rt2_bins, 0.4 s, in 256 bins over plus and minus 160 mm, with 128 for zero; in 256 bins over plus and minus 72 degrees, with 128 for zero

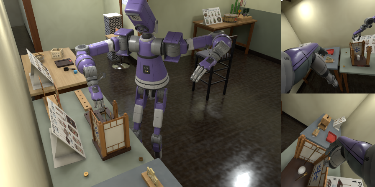R 565 -97 331, 3 3 -100, 73 68 4, 21, tips 15 29 124, 24 65 125, 6 65 125, -10 40 66. L 288 400 490, 17 -38 -91, -95 20 -26, 96, tips 15 12 123, 21 -106 124, 4 -106 125, -13 -107 122. Base. Camera 1526 549 1095, -80 -32 -51, -37 93 -2

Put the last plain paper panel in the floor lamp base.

0 92 61 133 127 129 108 199 128 128 128 128 128 128 128 128 128 128 128 128 128 128 128 128 128 128 0 128 128 128 128 128 128 128 128 128 128 128 128 128 128 128
